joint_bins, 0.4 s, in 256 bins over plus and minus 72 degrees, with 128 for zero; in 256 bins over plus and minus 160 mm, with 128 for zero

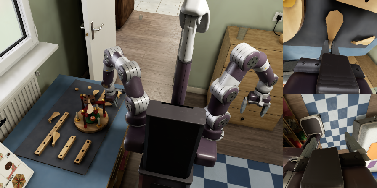R joints 53 0 7 128 1 46 -54, 222 -380 302, 0 0 -100, 0 -100 0, 94. L joints 44 33 43 87 41 19 4, 363 427 37, 18 -14 -97, 98 -4 19, 12. Torso joints 667. Base. Camera -796 49 1166, 75 13 -65, 21 -98 5

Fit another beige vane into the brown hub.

128 128 128 128 128 128 128 255 128 126 126 131 125 129 131 1 128 128 128 128
